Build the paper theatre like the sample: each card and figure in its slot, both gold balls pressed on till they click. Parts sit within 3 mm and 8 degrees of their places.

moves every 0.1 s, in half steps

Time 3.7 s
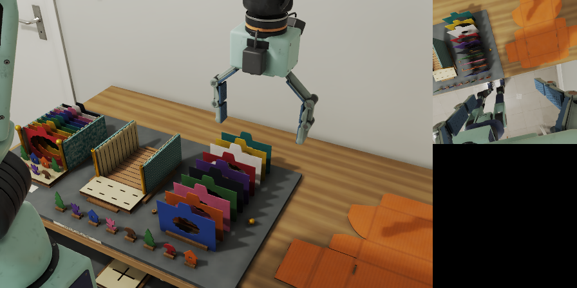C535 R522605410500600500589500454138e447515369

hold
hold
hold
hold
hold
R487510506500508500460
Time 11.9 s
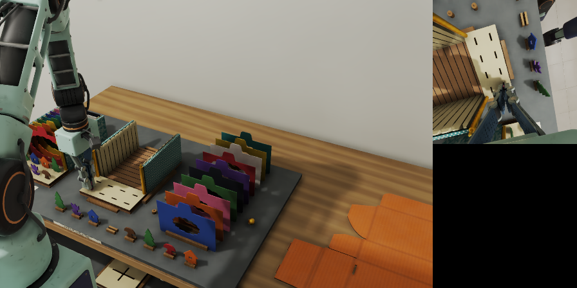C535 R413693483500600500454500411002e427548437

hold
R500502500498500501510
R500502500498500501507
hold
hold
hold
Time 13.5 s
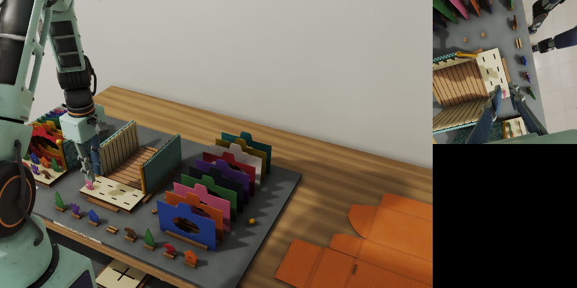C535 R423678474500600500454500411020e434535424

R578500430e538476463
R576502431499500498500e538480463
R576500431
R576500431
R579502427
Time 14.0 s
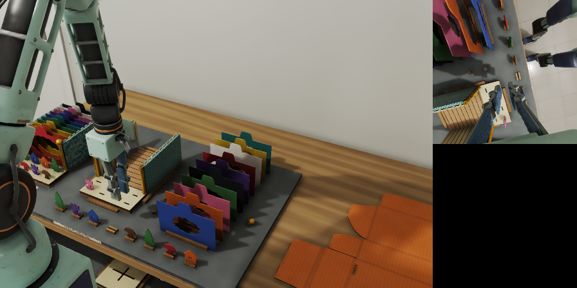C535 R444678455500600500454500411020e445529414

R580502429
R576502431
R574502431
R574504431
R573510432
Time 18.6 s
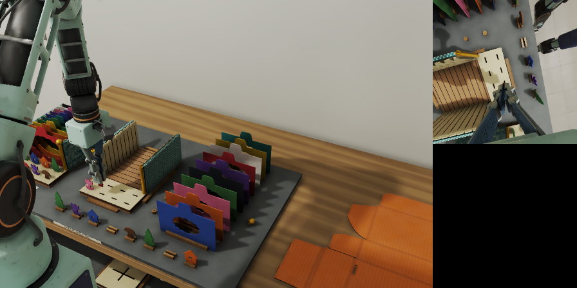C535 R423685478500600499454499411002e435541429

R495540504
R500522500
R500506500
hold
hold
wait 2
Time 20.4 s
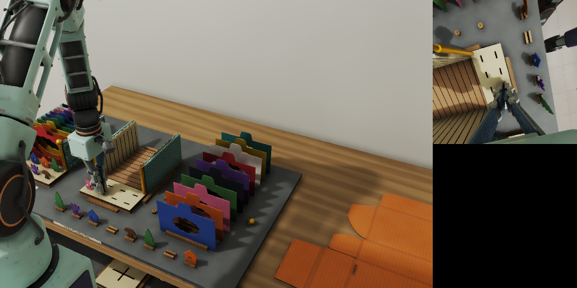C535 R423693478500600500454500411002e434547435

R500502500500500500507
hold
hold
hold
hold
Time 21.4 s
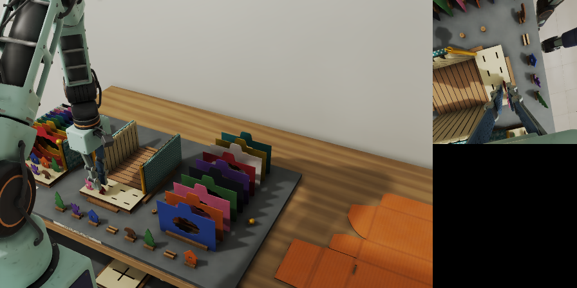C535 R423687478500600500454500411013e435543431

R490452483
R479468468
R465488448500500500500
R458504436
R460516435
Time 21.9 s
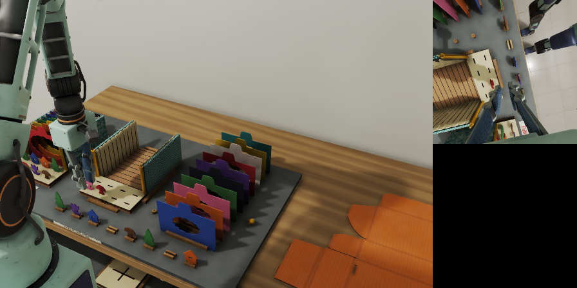C535 R417679469500600500454500411020e430534424

R465522446
R479526468
R492526486
R498516496
hold
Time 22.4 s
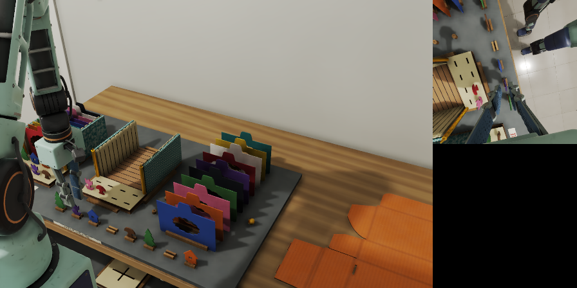C535 R411685459500600500454500411020e425535425

R500500500
hold
hold
hold
hold
R498520501
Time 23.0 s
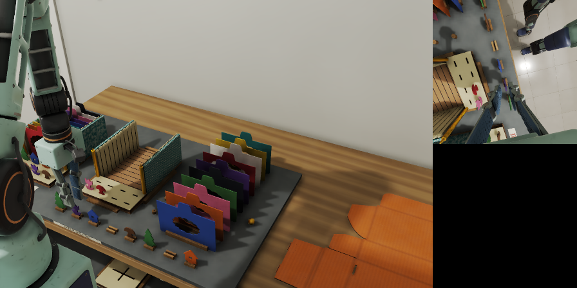C535 R411686459500600500454500411020e425535425

R497538503
R497542503
R498532501500500500480
R500518500
R500508500
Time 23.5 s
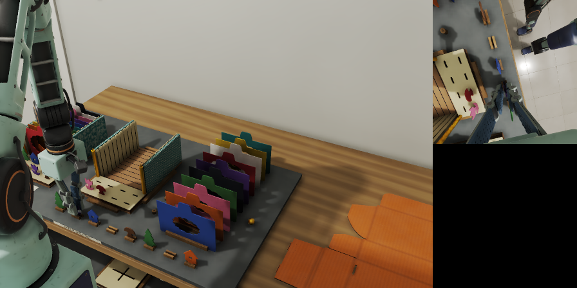C535 R410694460500600499454499411005e422541432

hold
hold
hold
R501484502
R503468503e520478480
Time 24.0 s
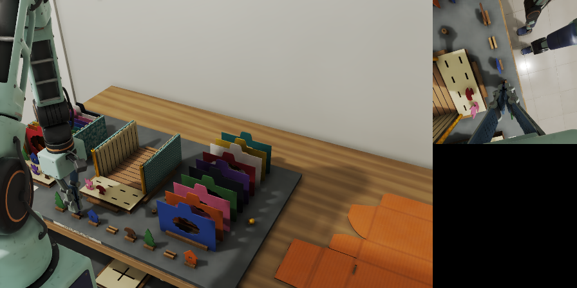C535 R410693460500600499454499411002e422541431

R515460509
R529462515
R549468531
R566476540
R574484543
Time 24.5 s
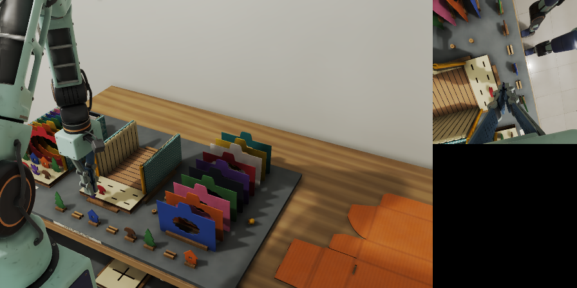C535 R423683467500600499454499411002e433536426

R569492541502500499500
R552506532
R532518518
R512528508
R503528503
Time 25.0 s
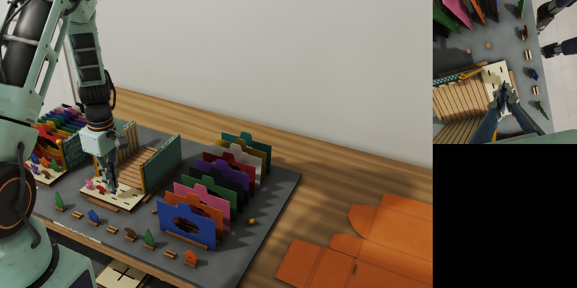C535 R432687473500600500454500411002e440541428

R500518500
hold
R500500500
hold
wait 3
R500504500
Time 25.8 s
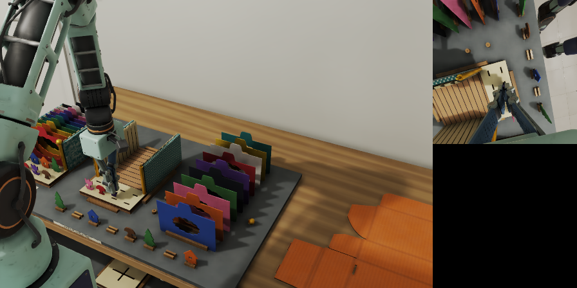C535 R432689473500600500454500411002e440542430

R500510500498500501500
R500512500
R500512500
R500514500
R500520500e507514510
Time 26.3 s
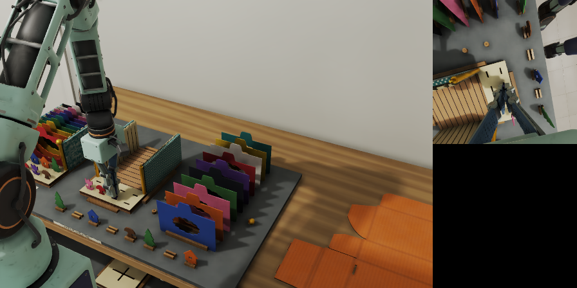C535 R432692473500600499454499411002e440544432

Re507508506
hold
hold
hold
hold
R500502500500500500510
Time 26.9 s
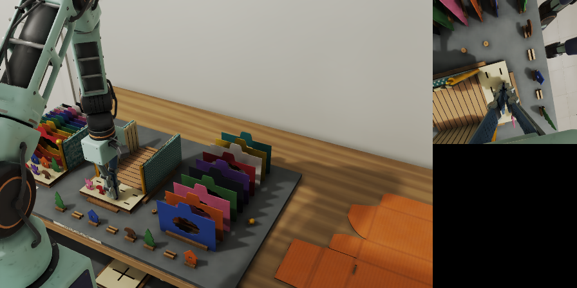C535 R432693473500600499454500411002e441545432

R500502500500500500507
hold
hold
hold
hold
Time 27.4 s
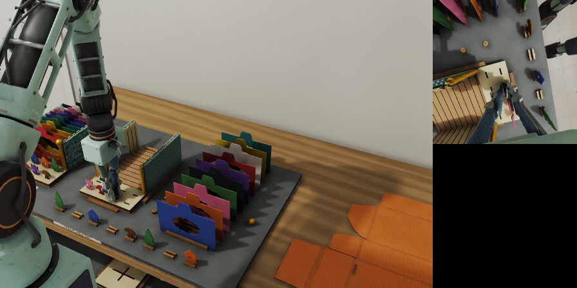C535 R432693473500600499454500411013e441545432

hold
hold
R500482500500500500507
R500464500
R499448498
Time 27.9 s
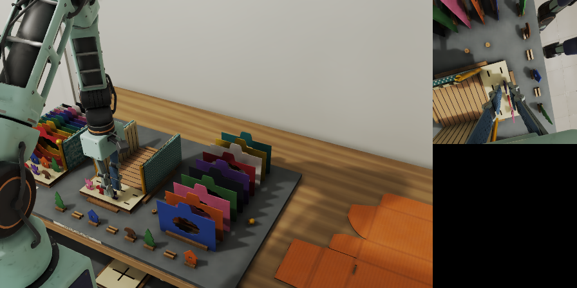C535 R432688473500600500454500411020e441543430

R503444492
R513456476
R521472455
R533490432
R542502418
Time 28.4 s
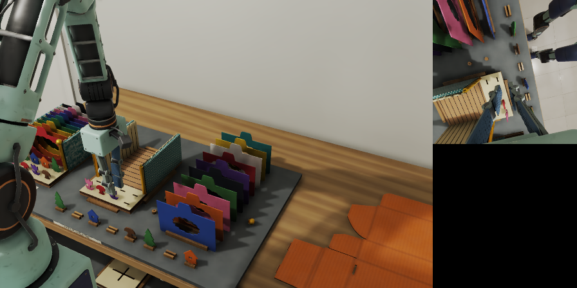C535 R438680461500600500454500411020e443533420

R547510409500500500500
R546514411
R541518420500500500500e527494477
R531522438e524502489
R520526462e510510508
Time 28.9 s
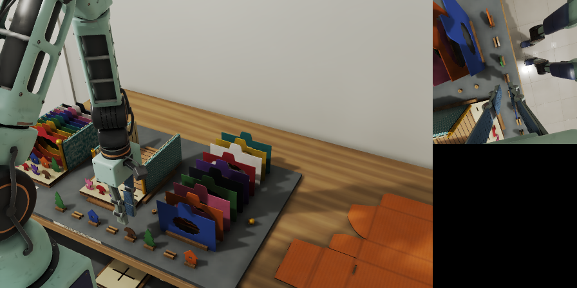C535 R448684441500600501454500411020e448530413

R508524483
R502516495
hold
hold
hold
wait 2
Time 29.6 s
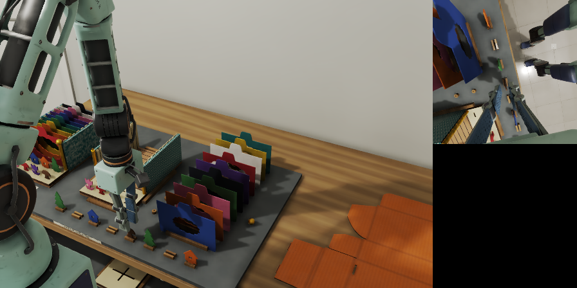C535 R449687440500600500454500411020e448532415

hold
R500516500
R500532500
R500534500
R500526500500500500480
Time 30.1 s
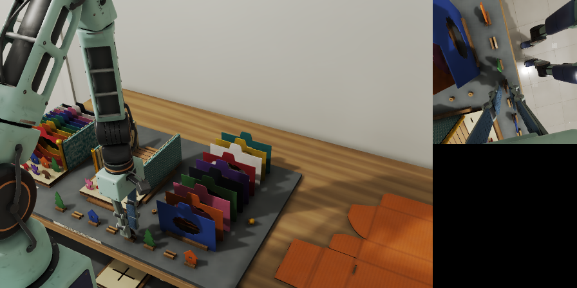C535 R449693440500600500454500411020e448536421

R499514498
R500506500
R500502500
hold
hold
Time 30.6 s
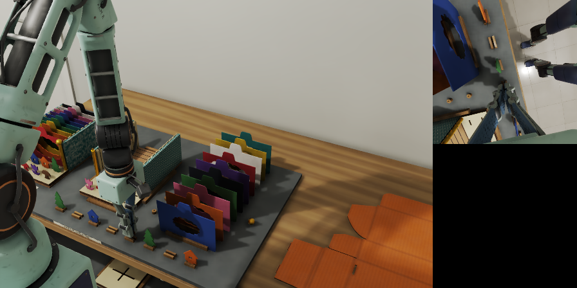C535 R449694439500600500454500411002e448538423

R501482502
R500464504
R496456515
R490460531
R485470559
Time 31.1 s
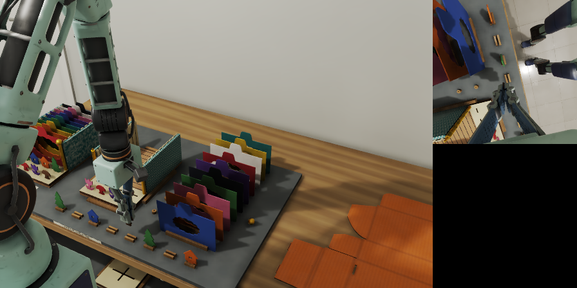C535 R448685444500600500454500411002e448532416

R481482583
R477488594
R476492592e500524529
R482502572
R489516549
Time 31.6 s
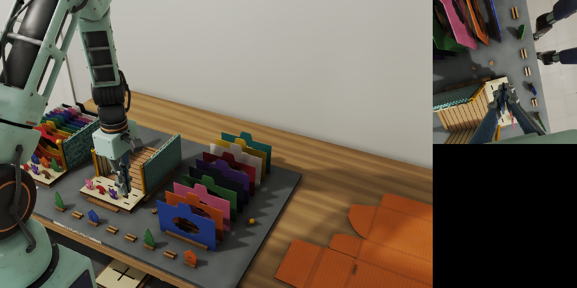C535 R442684466500600499454499411002e447537422

R495528522
R499530507
R500520500
hold
hold
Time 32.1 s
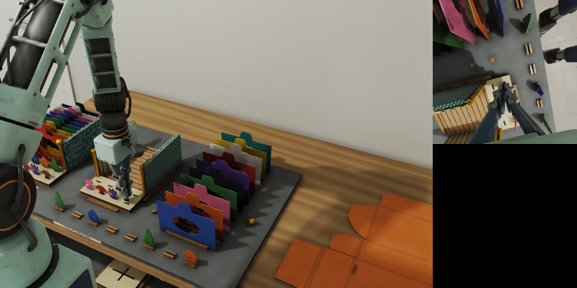C535 R442689468500600500454500411002e447541426

hold
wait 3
R500504500
R500510500
R500512500
R500512500
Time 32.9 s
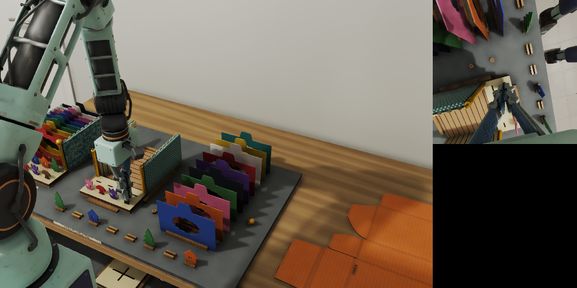C535 R442690468500600500454500411002e447542427

R500514500
R500520500
R500522500
hold
hold
R499510498
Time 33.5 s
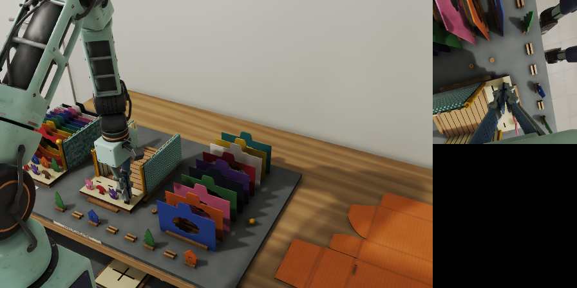C535 R442690468500600500454500411002e447542428

R497498499
hold
hold
R500504500
R500508500
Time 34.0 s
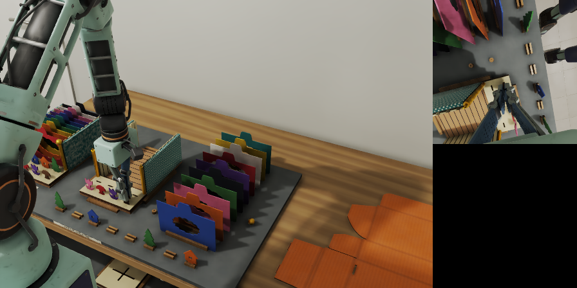C535 R442690468500600500454500411002e446542428

R500514500
R502518499
hold
R500504500
hold
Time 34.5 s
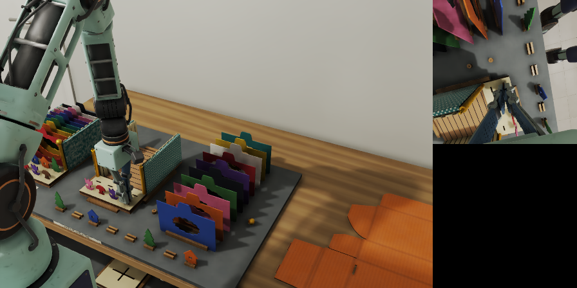C535 R442693468500600500454500411002e446544429

hold
R500504500498500501510
R500504500498500501507
hold
hold
hold
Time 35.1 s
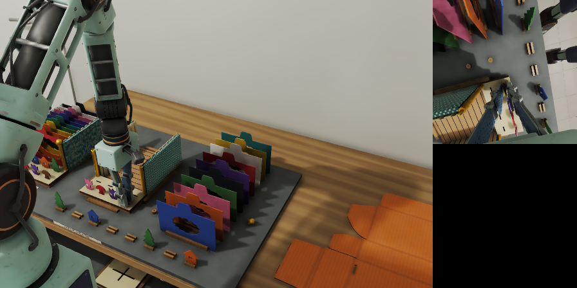C535 R442693468500600499454499411013e446544429

hold
R500480500
R500462500502500499507
R494450501
R481448497e496466467
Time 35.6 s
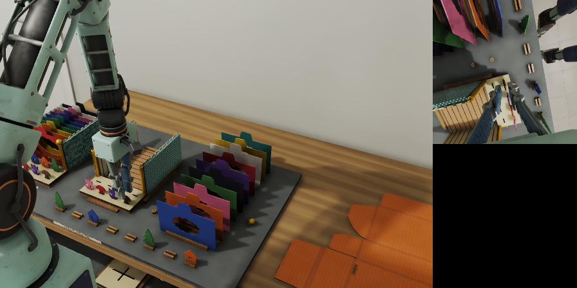C535 R441685468500600500454500411020e446539425

R454454496
R428466495
R406478496
R397486496
R394490493
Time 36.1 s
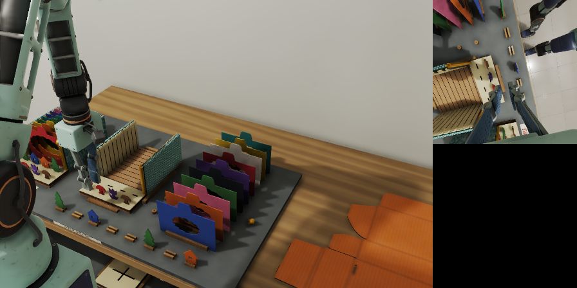C535 R419678467500600500454500411020e434533422

R396492492
R410500495
R426508496e466508511
R455516498
R480520500
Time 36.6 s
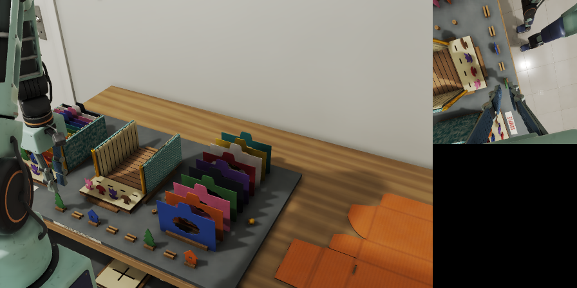C535 R400679466501600500454500411020e421534424

R496514500
hold
hold
hold
hold
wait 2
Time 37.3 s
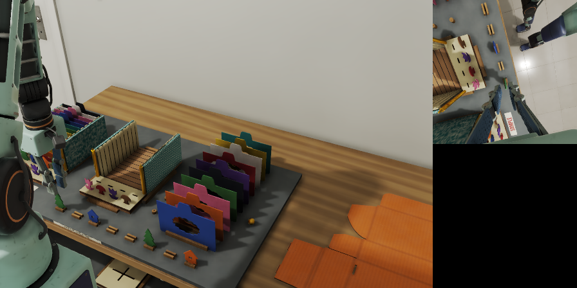C535 R399681465500600500454500411020e421535425

R500518500
R500538500
R499552503
R499552503
R499542498
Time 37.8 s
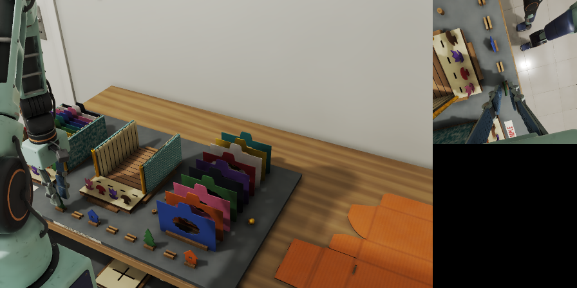C535 R399692466500600500454500411020e418541431

R500526500501500502480e482514513
R500514500e485508507
Re495504502
R500502500
hold
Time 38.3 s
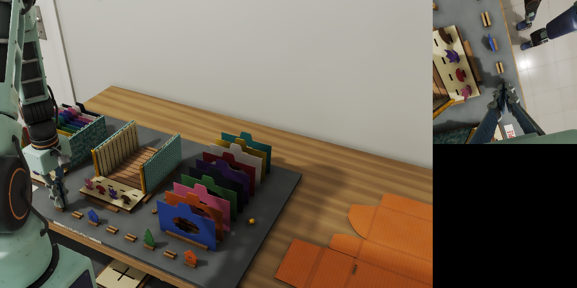C535 R399694466499600500454500411002e416544433

hold
hold
hold
hold
hold
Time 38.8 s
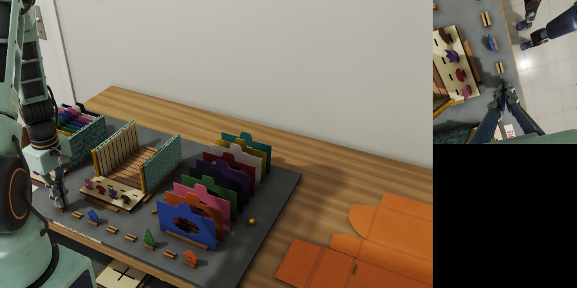C535 R399694466499600500454500411002e416544433

R500484500
R501464502
R509444509
R517434519
R529434535e540472471
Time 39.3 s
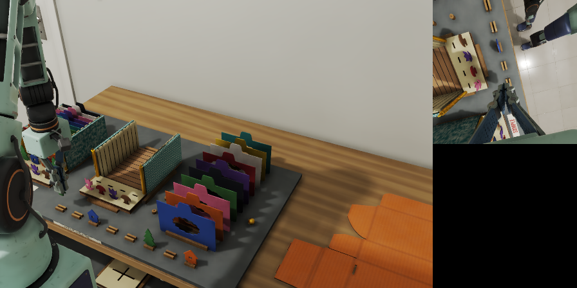C535 R402681469499600501454500411002e419537427

R540438550e544482480
R549444559499500498500e543492489
R551450565
R550458563
R547466556
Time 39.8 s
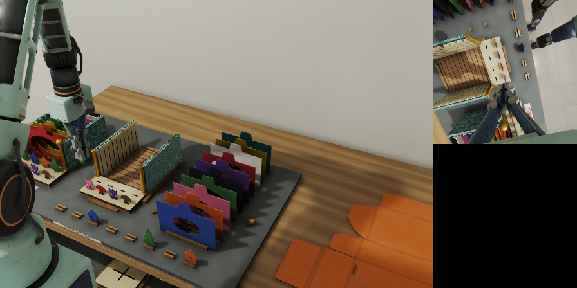C535 R413669483500600500454500411002e430535425

R534486542
R522508530
R512538517502500499500
R506562508
R503580501
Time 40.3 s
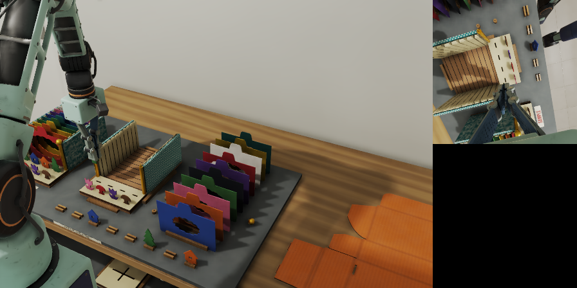C535 R419676490500600500454500411002e432541430

R500582500
R500564500
R500540500e504524518
R500520500
hold
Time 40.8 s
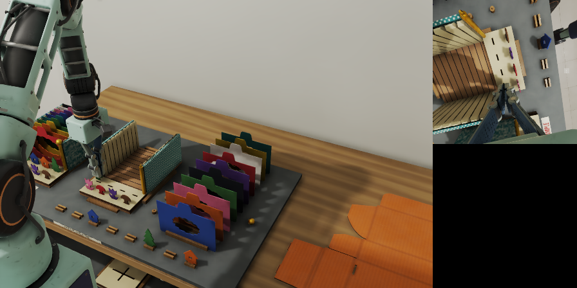C535 R419689490500600501454501411002e432549437

hold
hold
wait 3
R499504498
R499508498498500501500
R500512500
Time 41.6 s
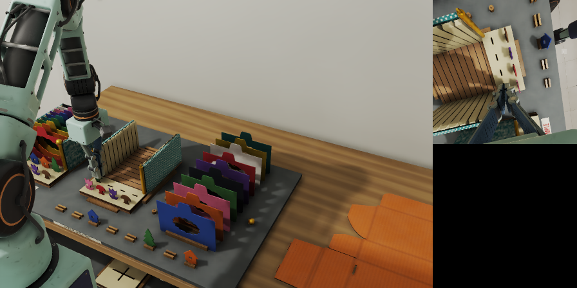C535 R419690490500600500454500411002e432550437

R501512502
R500514500
R500516500
R500512500
hold
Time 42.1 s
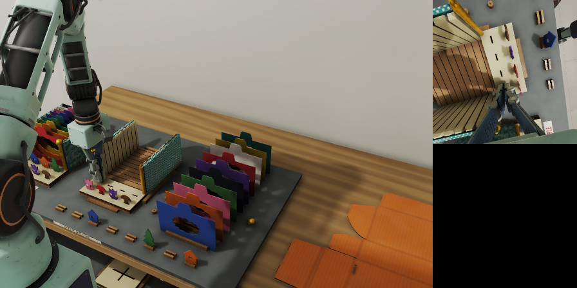C535 R419693490500600500454500411002e432552439

hold
R500502500500502500510
R500502500500502500507
R500500500500500500500
hold
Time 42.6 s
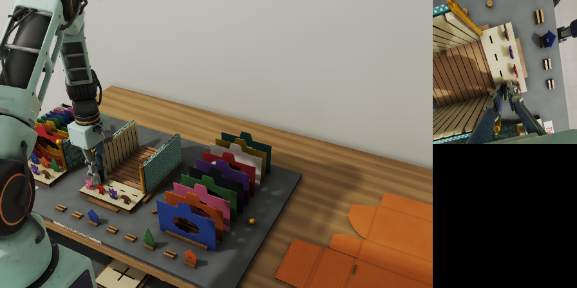C535 R419693490500600500453500412013e432552439

hold
hold
hold
hold
hold
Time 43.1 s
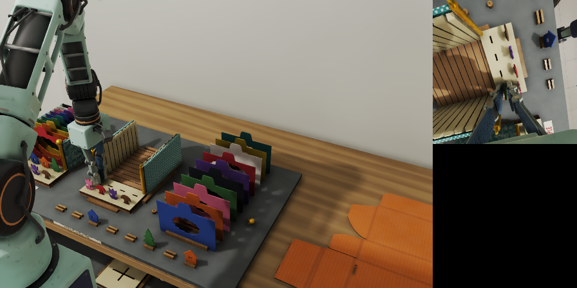C535 R419693490500600500454500411013e432552439

hold
R500482500
R500460500
R499432498
R500412500
